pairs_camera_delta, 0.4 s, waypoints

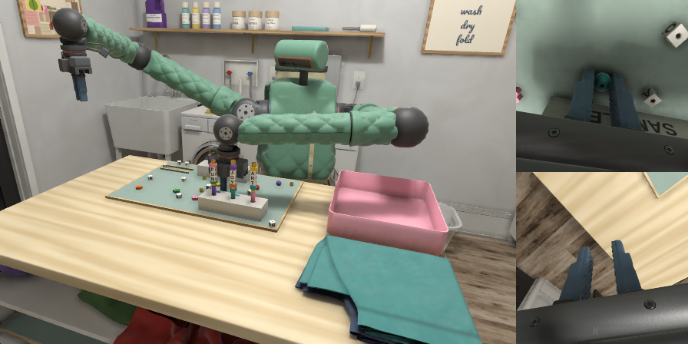R -555 -237 1036, -3 93 36, 71 27 -65, 23. L -92 73 1024, -3 93 36, 95 15 -29, 18. Camera 1322, 3 -93 -36

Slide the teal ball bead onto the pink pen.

R: position x=+0 y=+0 z=+0 | L: position x=+1 y=-12 z=-4 rotation rx=-0.4 ry=-0.8 rz=-0.6 grip=-4
